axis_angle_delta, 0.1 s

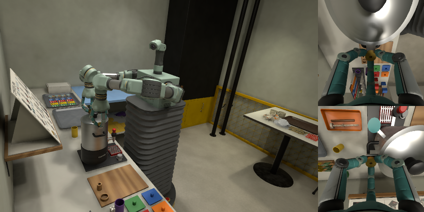R 468 -94 1061, -1 3 -100, 59 81 2, 20, tips 0 -18 145, 15 9 145, -15 10 145. L 490 107 1060, -1 -3 -100, -91 -42 2, 20, tips 0 18 146, 17 -9 146, -13 -9 145. Base. Camera 909 1034 1573, -63 -69 -35, -77 63 12

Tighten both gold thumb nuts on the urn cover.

right position: 0.1 0.0 0.1; rotation: 0.00 0.00 -1.00 20.0; gripper: 0.5; thumb: 0.0 1.1 -0.6; index: -1.8 -0.6 -0.9; middle: 1.5 -1.0 -0.9
left position: 0.2 0.0 0.1; rotation: -0.02 -0.01 -1.00 20.0; gripper: 0.5; thumb: -0.1 -1.7 -0.9; index: -1.8 1.3 -1.1; middle: 1.6 0.8 -0.9
base: 0.0 0.0 0.0
